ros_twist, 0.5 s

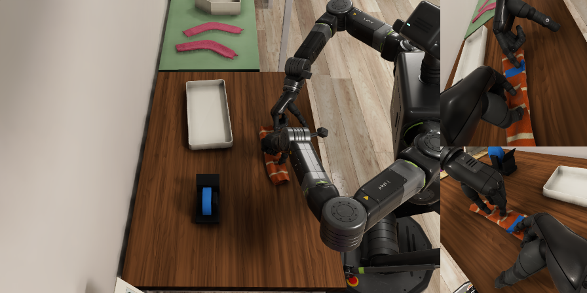R 410 -15 34, -45 51 -74, 83 55 -13, 67, tips 15 -12 123, 17 98 126, 6 43 75, -10 40 66, -21 39 60. L 439 102 27, 0 0 -100, -53 85 0, 14, tips 15 -27 124, 15 -69 125, 6 -43 73, -10 -40 65, -22 -39 59. Base. Camera 421 1033 1078, 15 -66 -74, -98 -21 -1

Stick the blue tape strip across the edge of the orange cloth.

right_twist: {linear: {x: 0.000, y: 0.000, z: 0.000}, angular: {x: 0.00, y: 0.00, z: 0.00}}
right_gripper: {position: 0.067}
right_thumb: {thumb_x: 0.000, thumb_y: 0.000, thumb_z: 0.000}
right_index: {index_x: -0.002, index_y: -0.002, index_z: 0.000}
right_middle: {middle_x: 0.000, middle_y: 0.000, middle_z: 0.000}
right_ring: {ring_x: 0.000, ring_y: 0.000, ring_z: 0.000}
right_little: {little_x: 0.000, little_y: 0.000, little_z: 0.000}
left_twist: {linear: {x: 0.000, y: 0.000, z: 0.000}, angular: {x: 0.00, y: 0.00, z: 0.00}}
left_gripper: {position: 0.014}
left_thumb: {thumb_x: 0.000, thumb_y: 0.000, thumb_z: 0.000}
left_index: {index_x: 0.000, index_y: 0.000, index_z: 0.000}
left_middle: {middle_x: 0.000, middle_y: 0.000, middle_z: 0.000}
left_ring: {ring_x: 0.000, ring_y: 0.000, ring_z: 0.000}
left_little: {little_x: 0.000, little_y: 0.000, little_z: 0.000}
cmd_vel: {linear: {x: 0.000, y: 0.000}, angular: {z: 0.000}}
